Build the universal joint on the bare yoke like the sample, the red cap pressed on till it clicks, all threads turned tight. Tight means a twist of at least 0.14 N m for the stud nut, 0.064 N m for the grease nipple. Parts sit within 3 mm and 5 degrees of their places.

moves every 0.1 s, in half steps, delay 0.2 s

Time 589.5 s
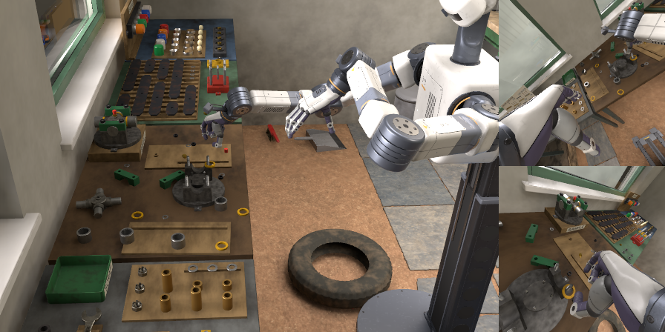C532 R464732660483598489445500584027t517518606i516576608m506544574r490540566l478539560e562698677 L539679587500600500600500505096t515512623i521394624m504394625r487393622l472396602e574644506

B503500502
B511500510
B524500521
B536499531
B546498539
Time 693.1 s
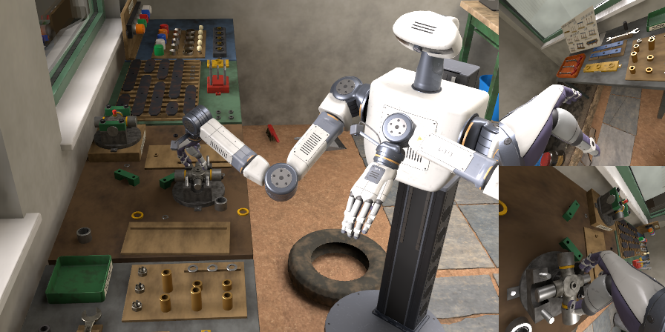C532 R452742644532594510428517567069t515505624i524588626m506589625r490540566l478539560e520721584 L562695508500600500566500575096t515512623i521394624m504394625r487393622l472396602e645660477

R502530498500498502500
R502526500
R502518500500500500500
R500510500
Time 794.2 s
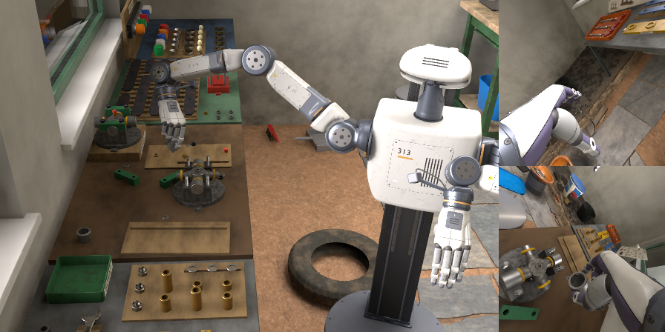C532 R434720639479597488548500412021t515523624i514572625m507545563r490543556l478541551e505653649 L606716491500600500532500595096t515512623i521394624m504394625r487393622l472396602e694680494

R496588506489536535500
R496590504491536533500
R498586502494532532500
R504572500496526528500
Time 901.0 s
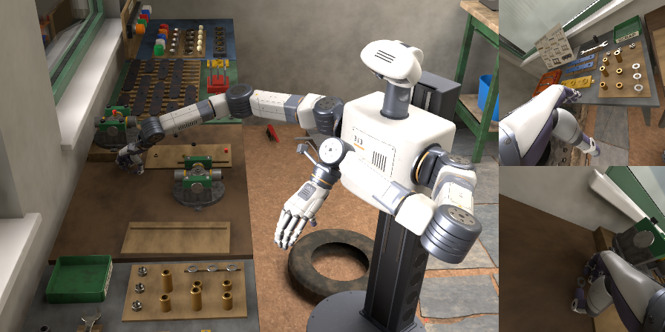C532 R390772677500600499411500545017t517525607i517569607m506544574r490540566l478539560e490705689 L526716521500600500579500561096t515512623i521394624m504394625r487393622l472396602e601680475

Rt500502500i500495501
hold
Rt500502500i501495501
Rt500503500i501495500
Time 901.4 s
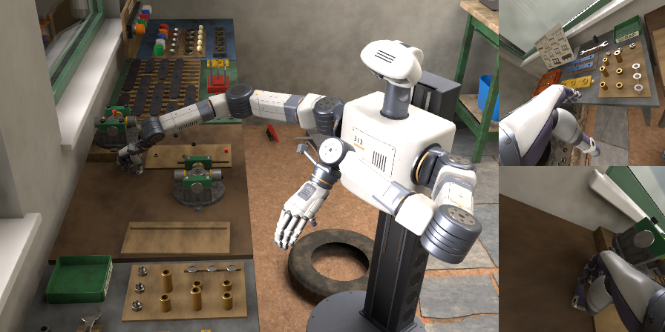C532 R390772677500600499411500545008t518530607i518562608m506544574r490540566l478539560e490705689 L526716521500600500579500561096t515512623i521394624m504394625r487393622l472396602e601680475

Rt500500499i500498499
Rt500503497i500497497m500500498r500500498l501500498
Rt501506496i501495496m500500497r500500497
Rt501506497m500500497r500500497l501500497
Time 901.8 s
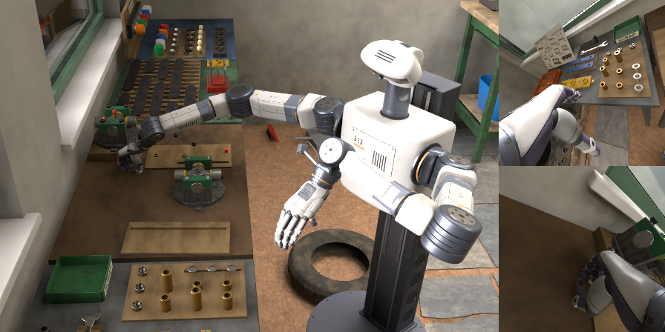C532 R390772677500600499411500545008t517529607i518560608m506544574r490540566l478539560e490705689 L526716521500600500579500561096t515512623i521394624m504394625r487393622l472396602e601680475

R500502502m500500497r500500497
Rm500500497r500500497l500500497
Rm500500497r500500497
hold
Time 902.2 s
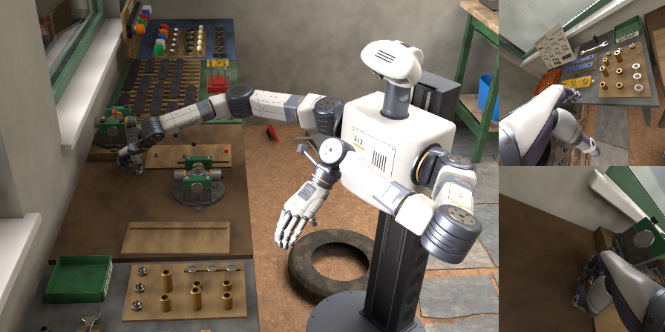C532 R390772677500600500411500545007t518531607i518561608m506544570r490540562l479539556e490705689 L526716521500600500579500561096t515512623i521394624m504394625r487393622l472396602e601680475

Rm500500497r500500497l500501498
R500498500
R500492498m500500497r500501498l500501498
R502478498
R506464494500496500500m500501497r499501499l500501498
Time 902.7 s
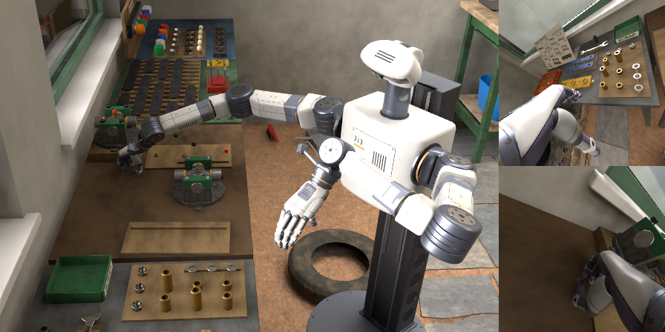C532 R390772677500600500411500545007t518531607i518562608m506544566r491540558l479540553e490705689 L526716521500600500579500561096t515512623i521394624m504394625r487393622l472396602e601680475

R521446486500486500500
R536432477500476500500
R551424468500466500500r500501499
R559422460500460500500
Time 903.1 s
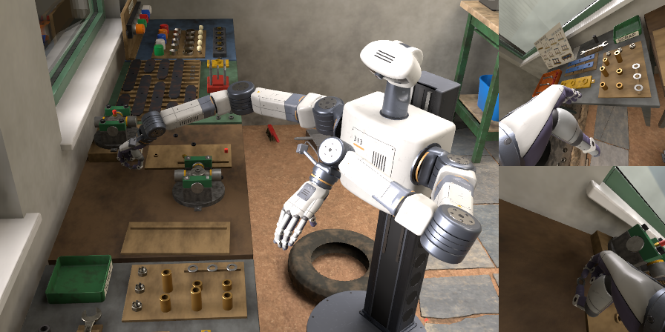C532 R392765675500600500409500541008t518531607i518562608m506545563r490541557l478541551e492702693 L526716521500600500579500561096t515512623i521394624m504394625r487393622l472396602e601680475

R565422457500458500500
R570428453498456500500r500502499
R576448450498456498500
R582468446498456498500
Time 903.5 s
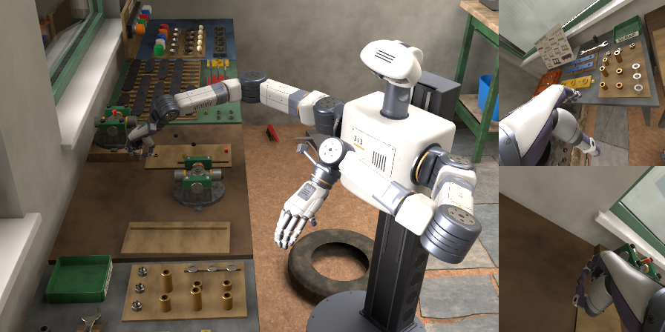C532 R404748667499600500401499516008t518531607i518562608m506545563r490542556l478541551e501697704 L526716521500600500579500561096t515512623i521394624m504394625r487393622l472396602e601680475

R587486440498456498500
R593496439498456498500
R593500439500456498500
R593502439500456498500e530500522
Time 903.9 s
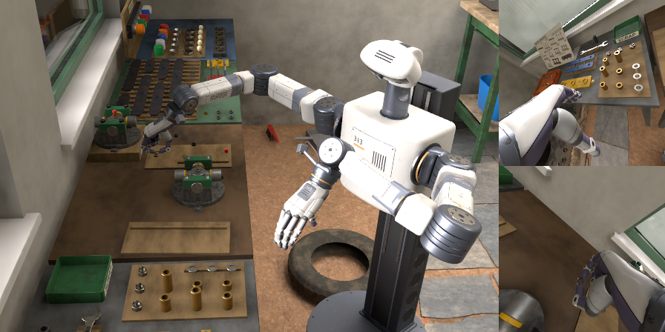C532 R421740656500600500401500483008t518531607i518562608m506545563r490543556l478541551e511694711 L526716521500600500579500561096t515512623i521394624m504394625r487393622l472396602e601680475

R589502439498458498500e527500516
R589500439498458498500e523496514
R589502441498458498500e517494509
R587502442498460500500e513500507
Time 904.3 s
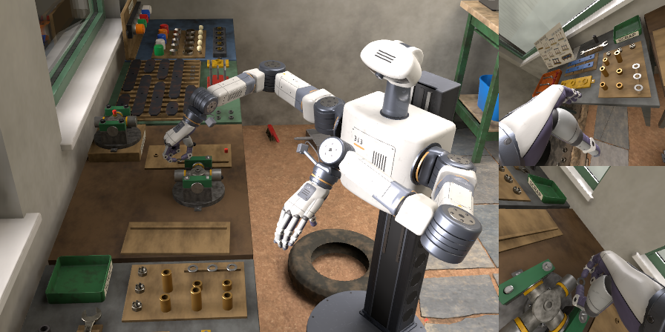C532 R441740643500600500411500453008t518531607i518562608m506545563r490543556l478541551e518693716 L526716521500600500579500561096t515512623i521394624m504394625r487393622l472396602e601680475

R574508450498466500500
R555514462500474498500
R530516480500486498500
R511514491
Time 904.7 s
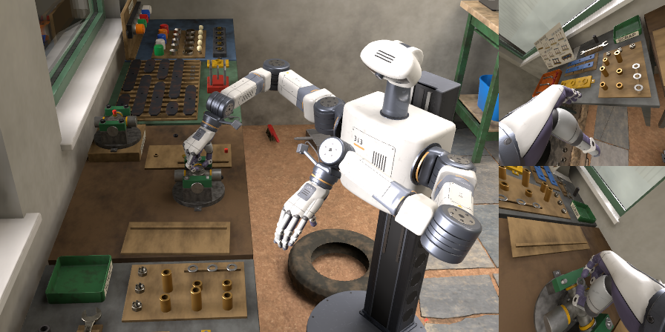C532 R459741631500600500428499430008t518531607i518562608m506545563r490543556l478541551e521692718 L526716521500600500579500561096t515512623i521394624m504394625r487393622l472396602e601680475

hold
R500502500
hold
hold
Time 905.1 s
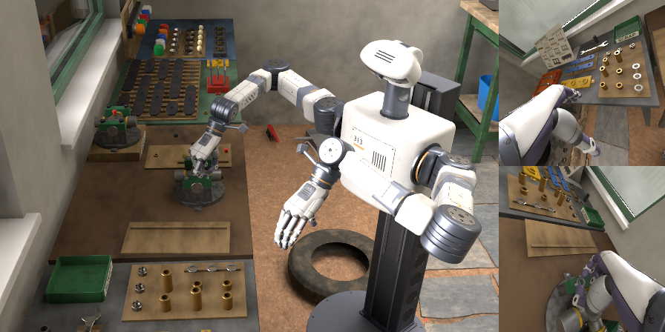C532 R462743628500600500433500426008t518531607i518562608m506545563r490543556l478541551e520692717 L526716521500600500579500561096t515512623i521394624m504394625r487393622l472396602e601680475

R500500500
hold
R500500500500498500500
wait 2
R500504500
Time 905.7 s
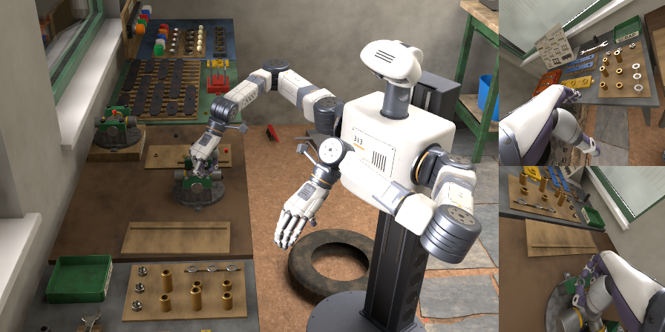C532 R462743628500600500433500426008t518531607i518562608m506545563r490543556l478541551e521692717 L526716521500600500579500561096t515512623i521394624m504394625r487393622l472396602e601680475

R502508502
R502510502
R500510500
R500506500502500500500
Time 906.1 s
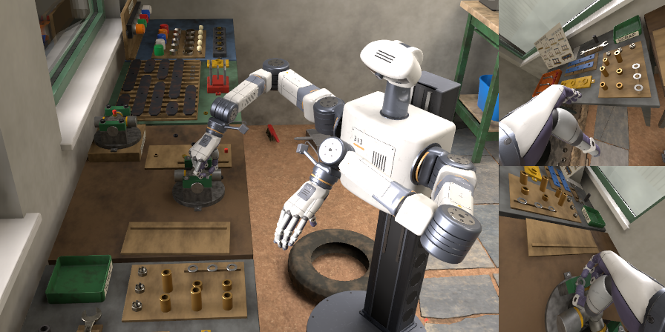C532 R463744629501600500433500426008t518531607i518562608m506545563r490543556l478541551e521692718 L526716521500600500579500561096t515512623i521394624m504394625r487393622l472396602e601680475

hold
R500500500
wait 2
R500504500
R500508500
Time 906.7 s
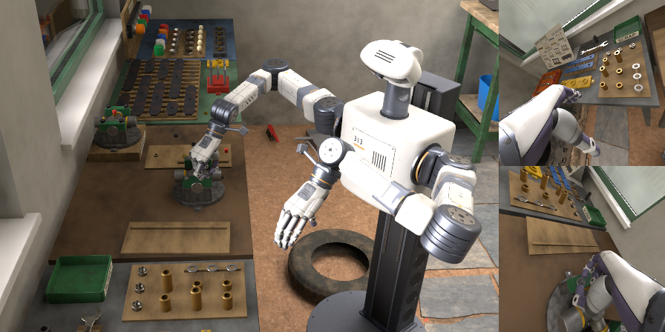C532 R463745629500600501433501426008t518531607i518562608m506545563r490543556l478541551e520692717 L526716521500600500579500561096t515512623i521394624m504394625r487393622l472396602e601680475

hold
R500502500
hold
hold
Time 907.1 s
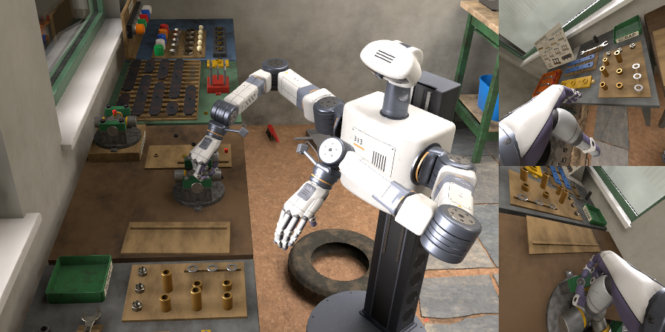C532 R463746629500600501433501426008t518531607i518562608m506545563r490543556l478541551e520692717 L526716521500600500579500561096t515512623i521394624m504394625r487393622l472396602e601680475

Rt500502499i500497499
Rt500501500i500499500
Rt500498500i500502500
Rt500495501i500505500
Rt500495500i500506500m500500501r500499501l500500501
Ri499504500m500499505r500498504l500499503
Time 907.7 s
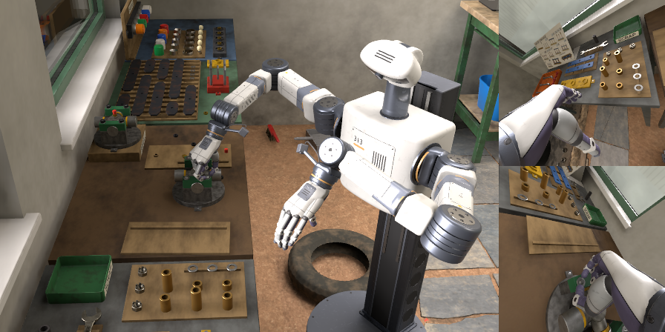C532 R463746629500600501433501426008t518530607i518562608m506545563r490543556l478541551e520692717 L526716521500600500579500561096t515512623i521394624m504394625r487393622l472396602e601680475

Rt499500499m500499506l501497504
Rm500500506r500498506l501498505
Rm500500506r500500504
Rm500500505r500500504
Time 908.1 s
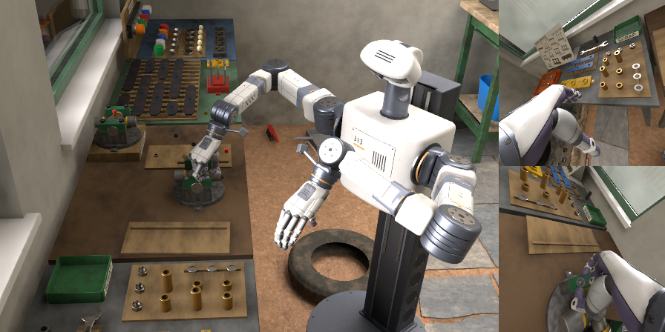C532 R463746629500600501433501426015t517526607i517568608m506544567r490541559l478540554e520692717 L526716521500600500579500561096t515512623i521394624m504394625r487393622l472396602e601680475

Rr500500502l500500502
Rr500500502
Rr500500502l500500502
R500494500
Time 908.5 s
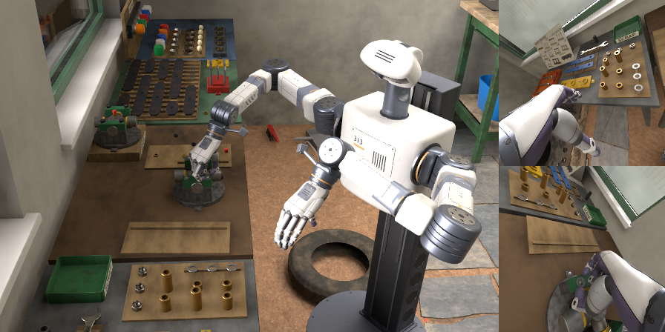C532 R463746629500600501433501426015t517526606i517568608m506544574r490541564l478539558e520692717 L526716521500600500579500561096t515512623i521394624m504394625r487393622l472396602e601680475

R500480500r500499501
R500470500
R500470500
R500478500
R500490500
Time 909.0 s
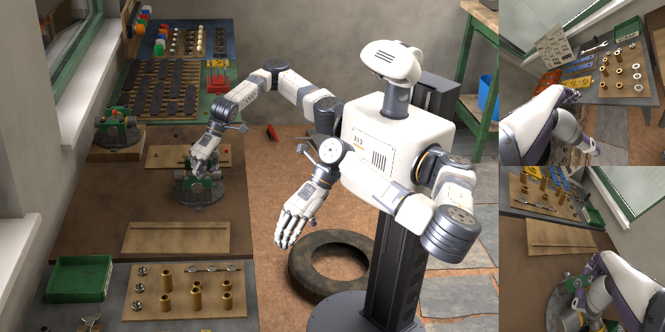C532 R463743629500600501433501426015t517526606i517568608m506544574r490540566l478539559e521692717 L526716521500600500579500561096t515512623i521394624m504394625r487393622l472396602e601680475

hold
hold
R500496500 L500496500
R500484500e500486500 L500484500e500484500
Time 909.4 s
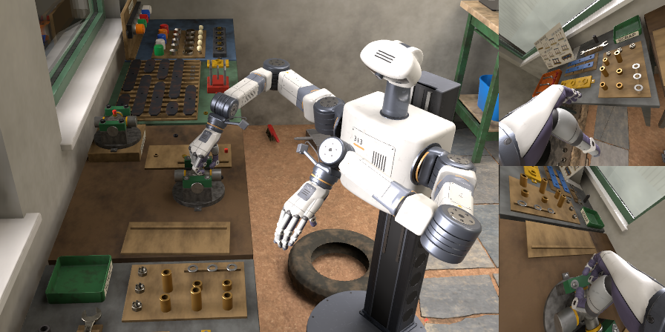C532 R463740629500600501433501426015t517526606i517568608m506544574r490540566l478539559e521692718 L526716521500600500579500561096t515512623i521394624m504394625r487393622l472396602e601680475

R500468500e500470500 L500468500e500468500
R500454500e500462500 L500452500e500456500
R500452500e500460500 L502452500e500456500
R500452500e500456500 L500452500e500454500
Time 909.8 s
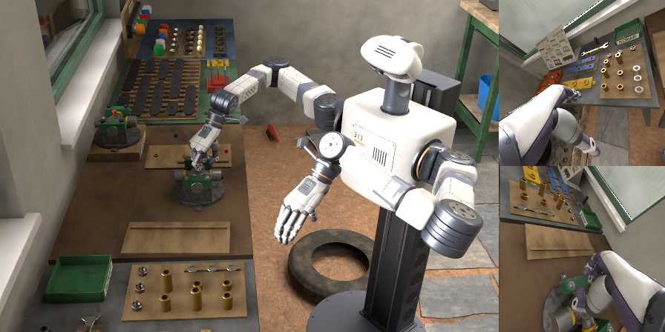C532 R463735629500600501433501426015t517526606i517568608m506544574r490540566l478539559e521689718 L526711521500600500579500561096t515512623i521394624m504394625r487393622l472396602e601677475

R500456500e500454500 L500456500e500454500
R500456500e500454500 L500456500e500454500
R500460500e500454500 L500460500e500458500
R500474500e500460500 L500472500e500466498
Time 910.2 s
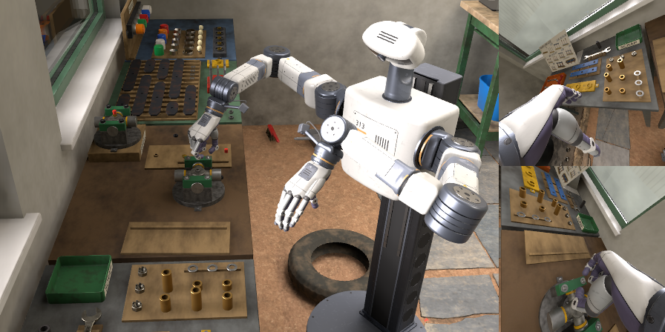C532 R463725629501600501433501426015t517526606i517568608m506544574r490540566l478539559e521680717 L526701521500600500579500561096t515512623i521394624m504394625r487393622l472396602e601667475

R500490500
hold
hold
hold
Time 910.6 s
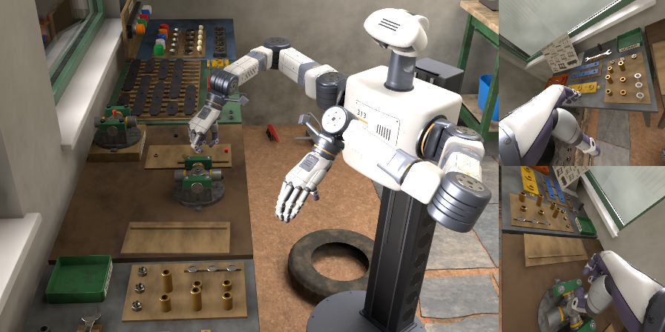C532 R463720629500600501433501426015t517526606i517568608m506544574r490540566l478539559e521672717 L527696521500600500579500561096t515512623i521394624m504394625r487393622l472396602e601660475

hold
B500500498
B500500486
B500500468
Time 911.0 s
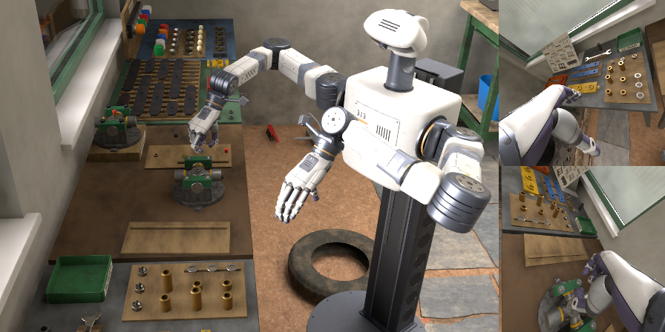C532 R463720629500600501433501426015t517526606i517568608m506544574r490540566l478539559e520672717 L526696521500600500579500561096t515512623i521394624m504394625r487393622l472396602e601660475

B500500453
B500500446
B501500449
B501500462
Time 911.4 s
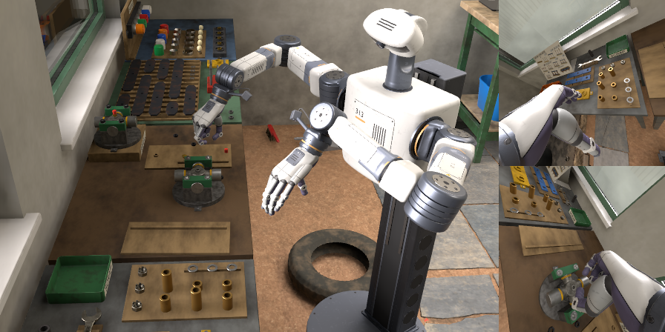C532 R466720644500600501426501433015t517526606i517568608m506544574r490540566l478539559e530672725 L517696531500600500585500553096t515512623i521394624m504394625r487393622l472396602e590660476

B500500481
hold
hold
hold
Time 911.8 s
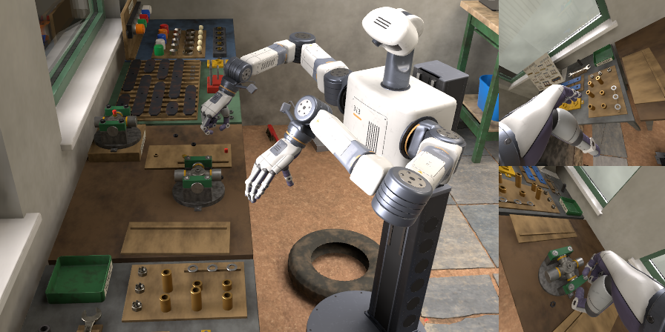C532 R469720658501600500420501441015t517526606i517568608m506544574r490540566l478539559e544672733 L510696540500600500590500544096t515512623i521394624m504394625r487393622l472396602e574660479

hold
hold
hold
hold
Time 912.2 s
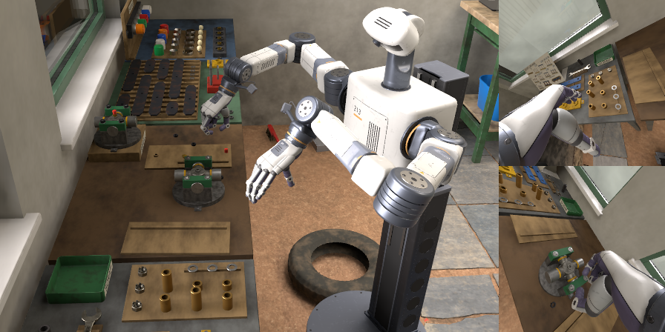C532 R469720657501600500420501440015t517526606i517568608m506544574r490540566l478539559e544672733 L510696539500600500590500544096t515512623i521394624m504394625r487393622l472396602e575660479

R497504508500508500500i500499500
R492512519502518500500
R487522537504532502500
R480530551504546502500
R477534558504552502500
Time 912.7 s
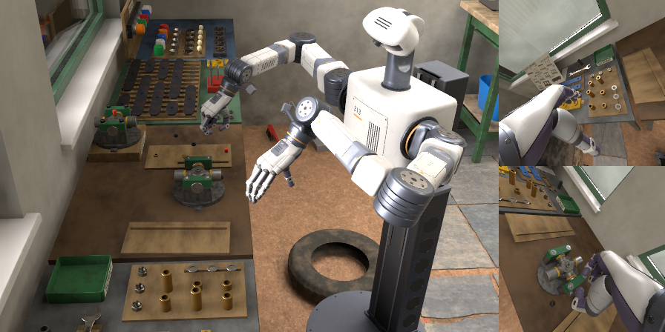C532 R469721659501600501416501446014t517526606i517567608m506544574r490540566l478539559e545672733 L510696539500600500590500544096t515512623i521394624m504394625r487393622l472396602e575660479

R477536560506554502500
R477536560506554502500
R475536558506554500500
R475536558506556500500
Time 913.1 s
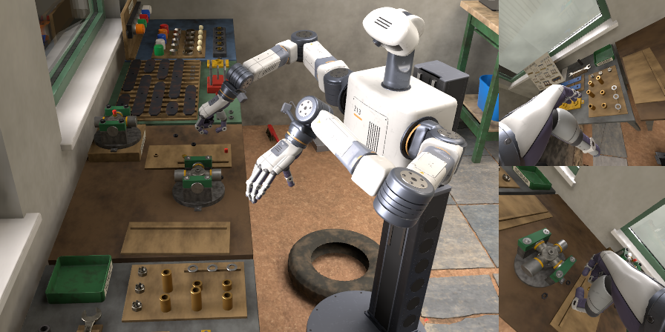C532 R464728671500600504402501479014t517526606i517567608m506544574r490540566l478539559e546671733 L510696539500600500590500544096t515512623i521394624m504394625r487393622l472396602e575660479

R475536558506556500500
R475536560506556498500
R475536562506556498500
R475538562506556498500
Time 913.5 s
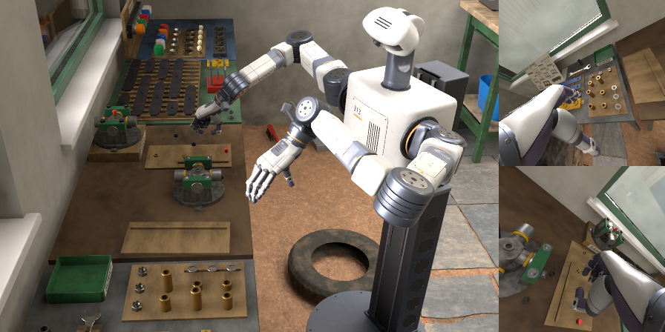C532 R459736684502600508402501520014t517526606i517567608m506544574r490540566l478539559e542671732 L510696539500600500590500544096t515512623i521394624m504394625r487393622l472396602e575660479

R473538562506556496500
R475536560506556496500
R475536560506556496500
R475536560504554496500
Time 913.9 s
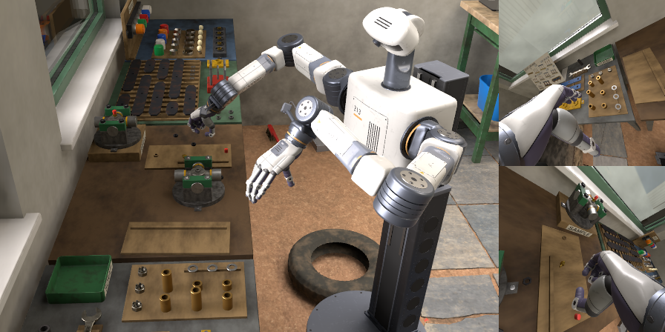C532 R454744698508599510418501557014t517526606i517567608m506544574r490540566l478539559e534674729 L510696539500600500590500544096t515512623i521394624m504394625r487393622l472396602e575660479

R475536560504554496500
R475536562504554494500
R475536560504554494500
R478538552502548496500e452518466
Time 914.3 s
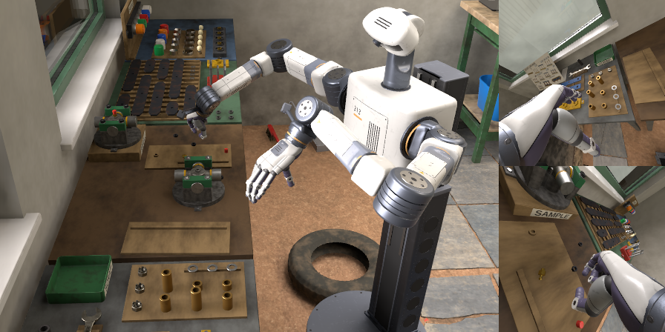C532 R449752711514599508448501585014t517526606i517567608m506544574r490540566l478539559e525677724 L510696539500600500590500544096t515512623i521394624m504394625r487393622l472396602e575660479

R483538543502538496500
R490528527502522498500
R497522512502510500500
hold
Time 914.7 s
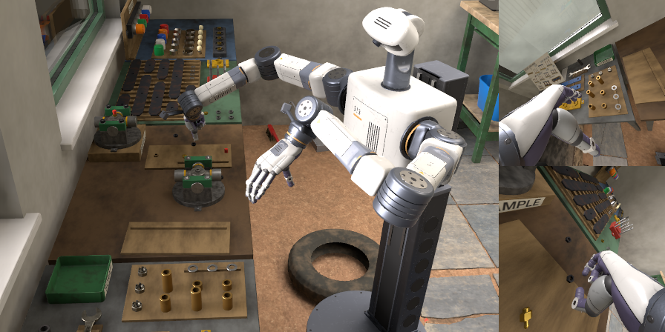C532 R445760722520598504481500598014t517526606i517567608m506544574r490540566l478539559e515682717 L510696539500600500590500544096t515512623i521394624m504394625r487393622l472396602e575660479

R500504500500500500500
hold
hold
hold
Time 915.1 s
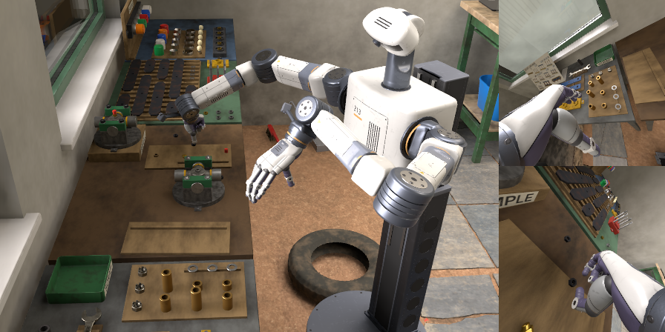C532 R444763723521598503485500599014t517526606i517567608m506544574r490540566l478539559e513683716 L510696539500600500590500544096t515512623i521394624m504394625r487393622l472396602e575660479

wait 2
R500510500
R500522500
R500530500
R500530500
R500522500
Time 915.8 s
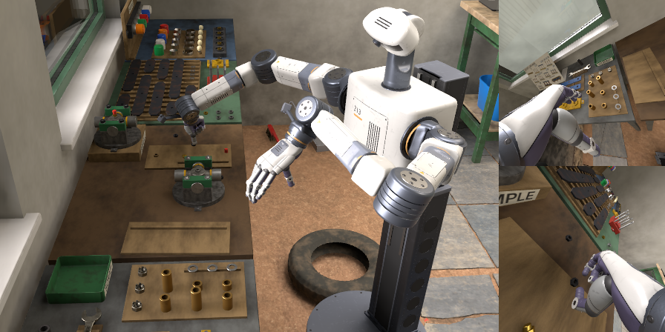C532 R444765723521598503485500599014t517526606i517567608m506544574r490540566l478539559e513684715 L510696539500600500590500544096t515512623i521394624m504394625r487393622l472396602e575660479

R500512500
R500506500
hold
hold
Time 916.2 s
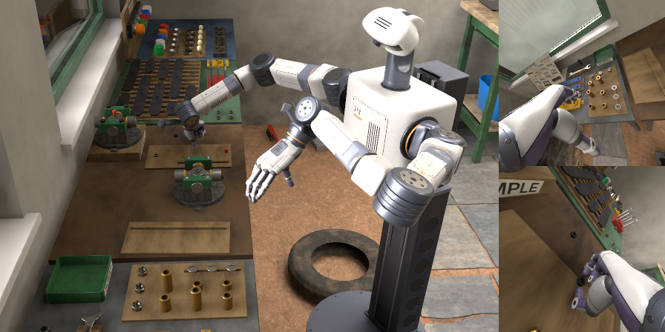C532 R444769723521598503485500599014t517526606i517567608m506544574r490540566l478539559e511686714 L510696539500600500590500544096t515512623i521394624m504394625r487393622l472396602e575660479

Rt501505500i501495500
hold
Ri501495500
R500502500t500502500i500495500
Ri500495500
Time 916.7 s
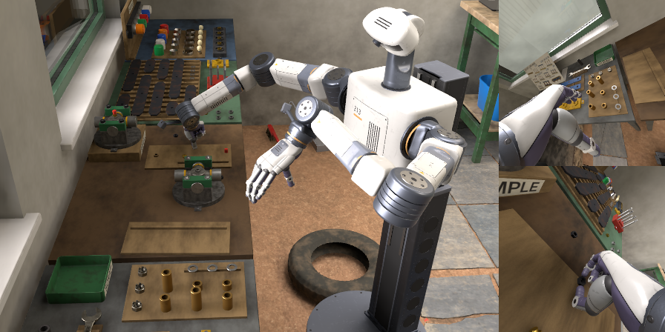C532 R444770723521598503485500599009t517530606i518563608m506544574r490540566l478539559e511686714 L510696539500600500590500544096t515512623i521394624m504394625r487393622l472396602e575660479

Rt500498500i500499499
Rt501502499i501497498m500500499r500500498l501500499
Rt501505497i501495496m500500497r500500497l501500497
Rt501506498i501494497r500500497
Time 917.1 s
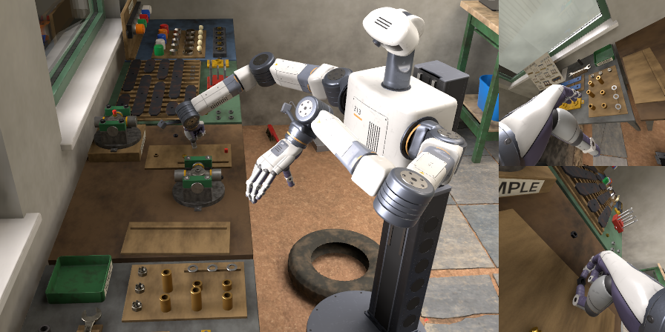C532 R444770723520598503485500599007t517531606i518560608m506544574r490540566l478539559e511686714 L510696539500600500590500544096t515512623i521394624m504394625r487393622l472396602e575660479

Rt500507498i501491497m500500497r500500497l501500497
Rm500500497r500500497
Ri502491496m500500497r500500497l500501498
Rm500500497r500500497l500500498
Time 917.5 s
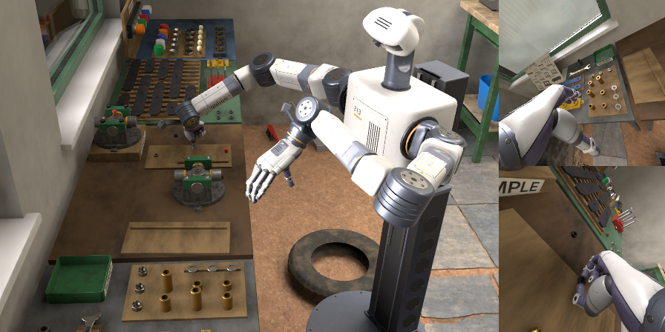C532 R444770723520598503485500599005t518532606i518560608m507544570r490540563l479539556e511686714 L510696539500600500590500544096t515512623i521394624m504394625r487393622l472396602e575660479

R500500500
R500494500m500500497r500501497l500501498
R500484500
R500472498500496500500m500500497
